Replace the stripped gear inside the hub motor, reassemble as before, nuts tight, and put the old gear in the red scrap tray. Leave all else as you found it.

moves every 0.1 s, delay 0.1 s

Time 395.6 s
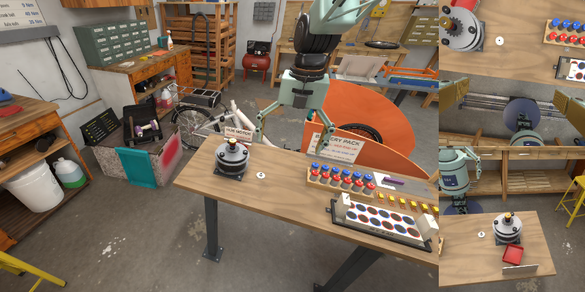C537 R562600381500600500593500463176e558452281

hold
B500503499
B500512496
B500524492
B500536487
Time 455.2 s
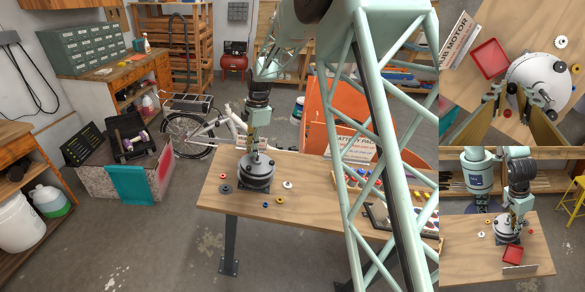C537 R541644432500600500540500408023e548491336

R500499500500460500500
R500499500500460500500
R500499500500459500500
R500499500500459500500
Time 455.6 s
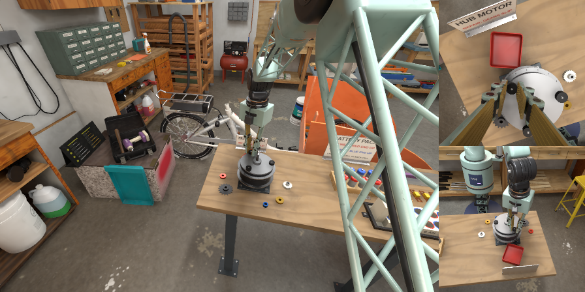C537 R541644432500600500581500441023e548491336

R500499500500459500500
R500499500500460500500
R500499500500460500500
R500499500500459500500
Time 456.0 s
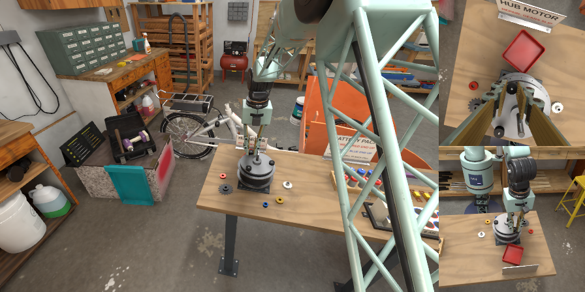C537 R542644432500600500600500499023e548491336

R500499500500459500500
R500499500500460500500
R500499500500460500500
R500499500500459500500
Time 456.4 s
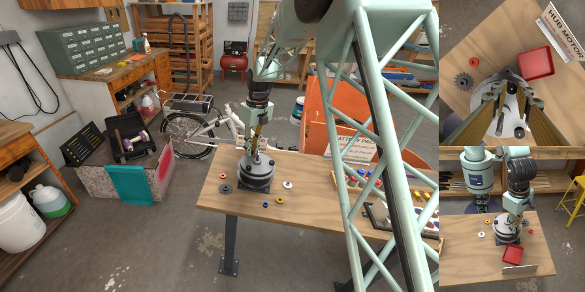C537 R542644432500600500582500557023e548491336

R500499500500459500500
R500499500500459500500
R500499500500459500500
R500499500500460500500
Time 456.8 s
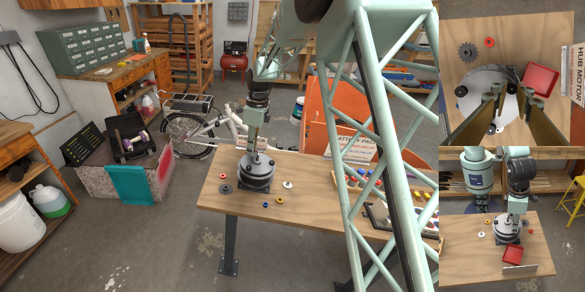C537 R542644432500600500534500594023e548491336

R500499500500460500500
R500499500500459500500
R500499500500459500500
R500499500500460500500
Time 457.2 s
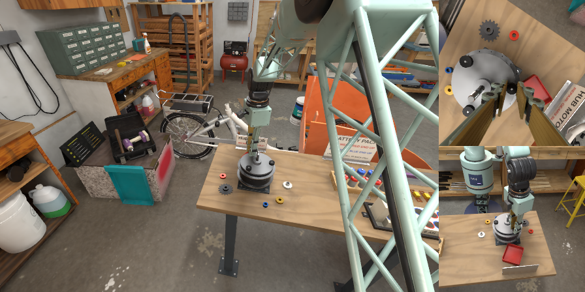C537 R542644432500600500473500596023e548491336

R500499500500460500500
R500499500500459500500
R500499500500459500500
R500499500500460500500
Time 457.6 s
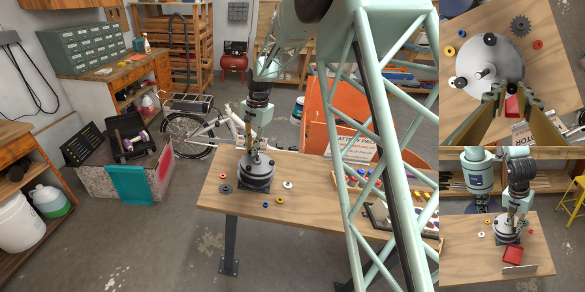C537 R542644432500600500423500563023e548491336

R500499500500460500500
R500500500500467500500
R500500500500483500500
hold
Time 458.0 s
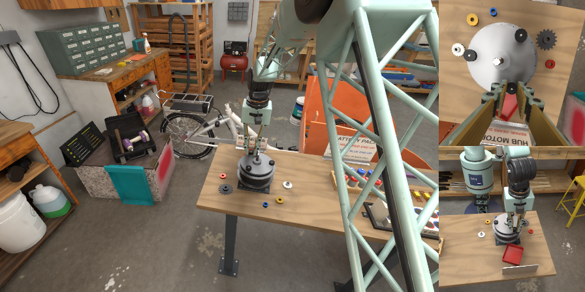C537 R542644432500600500401500516023e548491336

hold
R500500500500500500512
hold
hold
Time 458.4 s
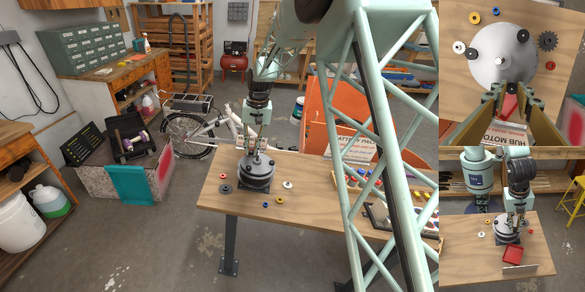C537 R542644432500600500401500515029e548491336

hold
R500500500500502500500
R500500500500515500500
R500500500500531500500
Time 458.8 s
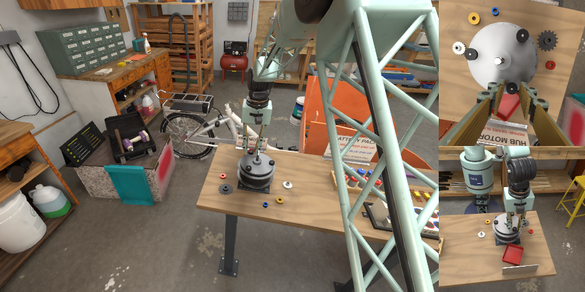C537 R542644432500600500402500519035e548491336

R500500500500539500500
R500500500500541500500
R500500500500541500500
R500500500500540500500
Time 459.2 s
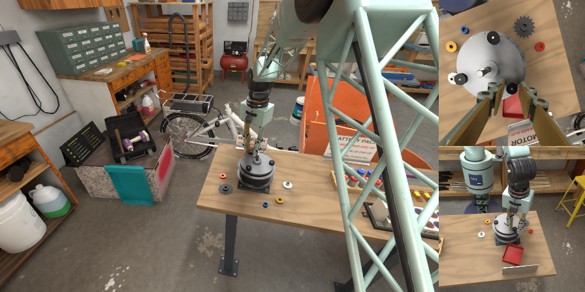C537 R542644432500600500428500570035e548491336

R500499500500540500500
R500499500500541500500
R500500500500540500500
R500501500500540500500
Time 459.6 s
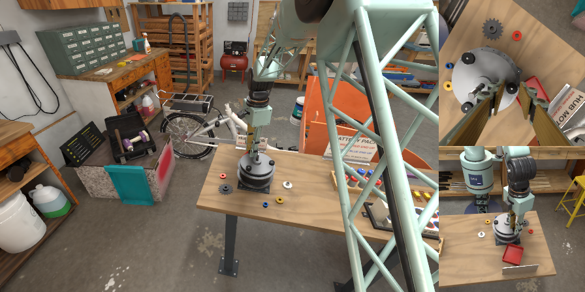C537 R542644432500600500482500598035e548491336

R500500500500540500500
R500500500500540500500
R500500500500541500500
R500500500500541500500
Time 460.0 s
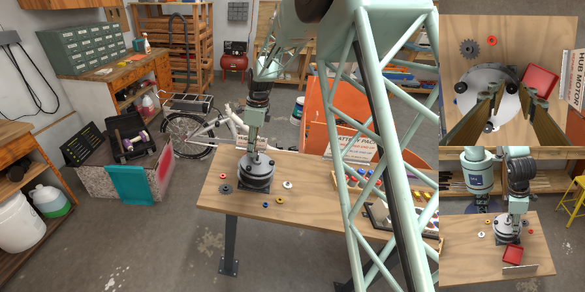C537 R542644432500600500541500591035e548491336

R500500500500540500500
R500500500500540500500
R500500500500540500500
R500500500500540500500
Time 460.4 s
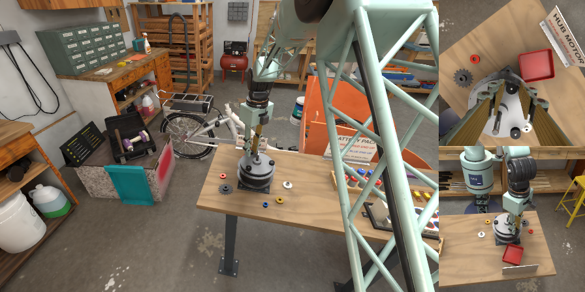C537 R542644432500600500586500551035e548491335

R500500500500541500500
R500500500500540500500
R500500500500540500500
R500500500500540501500
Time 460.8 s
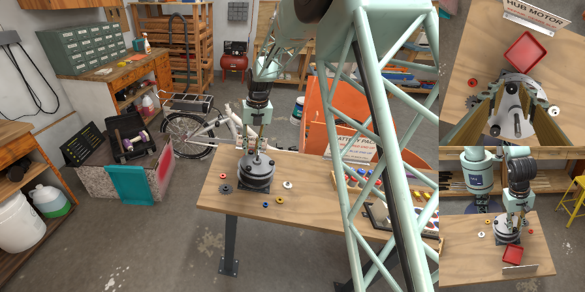C537 R542644432501600500599500484035e548491336

R500500500500540501500
R500499500500541500500
R500500500500541500500
R500500500500540500500
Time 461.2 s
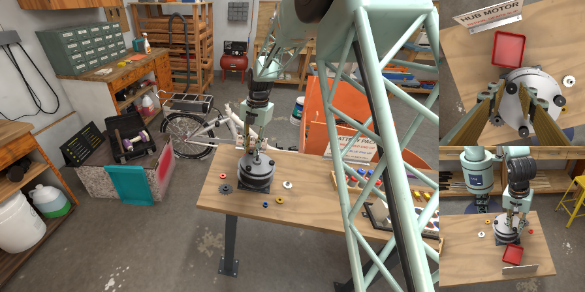C537 R542644432500600500572500430035e548491336

R500500500500540500500
R499500500500540500500
R500500500500541500500
R500500500500540500500
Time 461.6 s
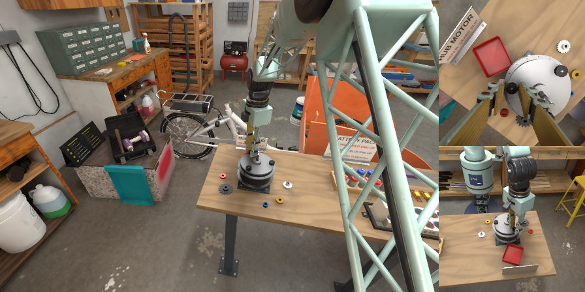C537 R542644432500600500526500404035e548491336

R500500500500536500500
R500500500500521500500
R500500500500507500500
hold
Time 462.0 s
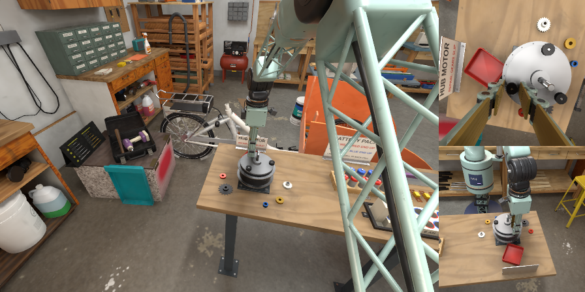C537 R542644432500600500484500401035e548491336

R500500500500500500465
hold
hold
hold
hold
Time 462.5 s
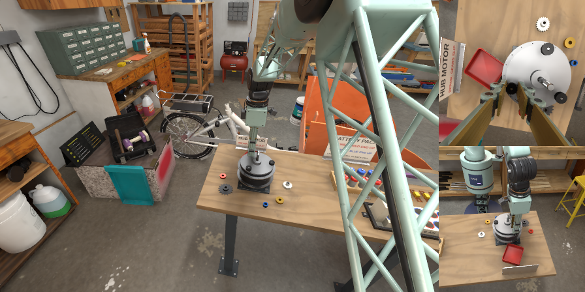C537 R542644432500600500484500401023e548491336

hold
R500500500500496500500
R500500500500481500500
R500500500500467500500
